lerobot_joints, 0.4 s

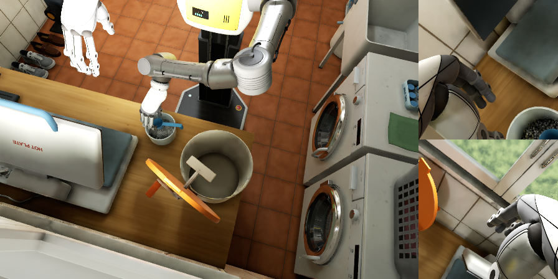R joints 110 63 -60 110 90 -98 71, 597 -150 630, 0 0 -100, 100 0 0, 104, tips 9 -10 133, 25 112 135, 7 113 135, -11 113 131. L joints 97 20 -90 99 -128 76 -88, 542 -119 192, 9 9 -99, -96 27 -6, 43, tips 14 -21 134, 25 -80 135, 7 -80 135, -11 -81 131. Torso joints 863. Camera 947 189 1117, -38 -8 -92, -27 96 3
{"right_j1.pos": 110.0, "right_j2.pos": 63.3, "right_j3.pos": -59.9, "right_j4.pos": 109.8, "right_j5.pos": 90.1, "right_j6.pos": -97.9, "right_j7.pos": 71.4, "right_grip.pos": 100, "right_thumb_x.pos": 8.8, "right_thumb_y.pos": -9.9, "right_thumb_z.pos": 133.1, "right_index_x.pos": 24.9, "right_index_y.pos": 112.2, "right_index_z.pos": 134.9, "right_middle_x.pos": 6.5, "right_middle_y.pos": 112.7, "right_middle_z.pos": 135.4, "right_ring_x.pos": -11.4, "right_ring_y.pos": 113.1, "right_ring_z.pos": 131.4, "left_j1.pos": 96.9, "left_j2.pos": 19.8, "left_j3.pos": -90.3, "left_j4.pos": 99.5, "left_j5.pos": -127.9, "left_j6.pos": 75.8, "left_j7.pos": -88.1, "left_grip.pos": 41, "left_thumb_x.pos": 13.7, "left_thumb_y.pos": -21.1, "left_thumb_z.pos": 134.4, "left_index_x.pos": 25.3, "left_index_y.pos": -80.2, "left_index_z.pos": 135.3, "left_middle_x.pos": 6.5, "left_middle_y.pos": -80.3, "left_middle_z.pos": 135.3, "left_ring_x.pos": -11.2, "left_ring_y.pos": -80.9, "left_ring_z.pos": 131.5, "t1.pos": 863.2}

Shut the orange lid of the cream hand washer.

{"right_j1.pos": 110.0, "right_j2.pos": 63.4, "right_j3.pos": -59.9, "right_j4.pos": 109.8, "right_j5.pos": 90.2, "right_j6.pos": -97.9, "right_j7.pos": 71.3, "right_grip.pos": 100, "right_thumb_x.pos": 8.8, "right_thumb_y.pos": -9.9, "right_thumb_z.pos": 133.1, "right_index_x.pos": 24.9, "right_index_y.pos": 112.2, "right_index_z.pos": 134.9, "right_middle_x.pos": 6.5, "right_middle_y.pos": 112.7, "right_middle_z.pos": 135.4, "right_ring_x.pos": -11.4, "right_ring_y.pos": 113.0, "right_ring_z.pos": 131.4, "left_j1.pos": 101.7, "left_j2.pos": 31.4, "left_j3.pos": -87.1, "left_j4.pos": 104.2, "left_j5.pos": -125.2, "left_j6.pos": 71.5, "left_j7.pos": -94.2, "left_grip.pos": 44, "left_thumb_x.pos": 13.2, "left_thumb_y.pos": -19.4, "left_thumb_z.pos": 134.4, "left_index_x.pos": 25.3, "left_index_y.pos": -81.2, "left_index_z.pos": 135.3, "left_middle_x.pos": 6.5, "left_middle_y.pos": -81.3, "left_middle_z.pos": 135.2, "left_ring_x.pos": -11.2, "left_ring_y.pos": -81.8, "left_ring_z.pos": 131.4, "t1.pos": 863.2}
